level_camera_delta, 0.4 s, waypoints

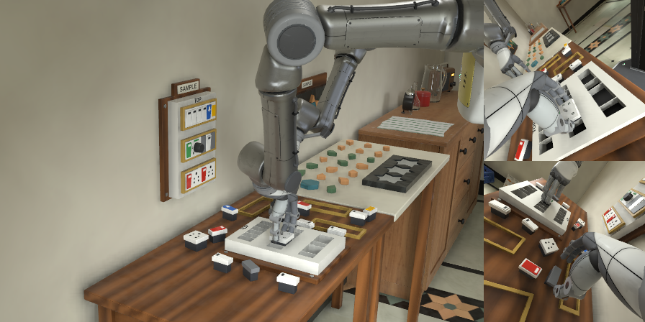R 134 578 1626, 0 100 0, -61 0 -79, 60, tips 12 13 134, 26 88 135, 6 89 135, -11 43 71. L 112 582 1322, -1 100 1, -50 0 -87, 42, tips 14 -20 134, 26 -78 136, 7 -78 136, -11 -47 60. Camera 647, 1 29 96, 100 -2 0

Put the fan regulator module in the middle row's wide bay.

R500529500500501500486t501507500i500492500m500492500r500500500 L500496500500500499506t499505500i500495500m500495500r500501500
